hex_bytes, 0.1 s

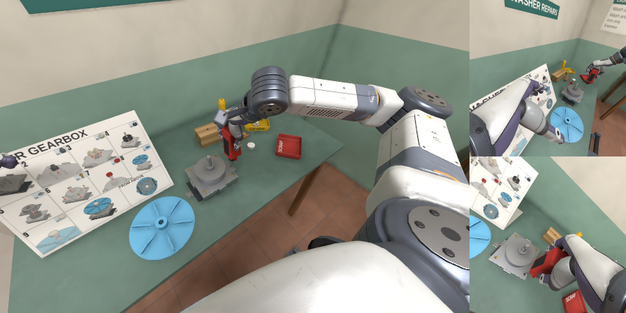R -13 366 386, -1 100 -2, -62 1 78, 36, tips 15 21 124, 21 71 125, 5 72 125, -12 69 121, -28 68 109. L -448 266 168, 74 68 3, -3 7 -100, 96, tips 15 12 123, 21 -106 124, 4 -106 125, -13 -107 122, -28 -104 102. Base. Head -28 48. Camera 595, 0 74 67, 100 0 0

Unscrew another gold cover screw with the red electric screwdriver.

800800800800800800C71800800800800800800800800800800800800800800800800800800800800800000800800800800800800800800800800800800800800800800800800800800
